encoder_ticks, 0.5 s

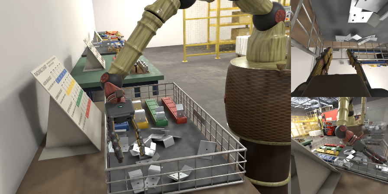R joints -34 54 30 55 65 61 46, 499 589 109, -43 66 -61, -83 -55 -1, 56. Torso joints 291. Base. Camera 264 1210 500, 26 -91 -31, -97 -25 -6
1657,2666,2391,2677,2784,2744,2571,56,291,0,0,2048

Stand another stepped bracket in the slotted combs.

1644,2683,2389,2675,2804,2729,2610,56,291,0,0,2048
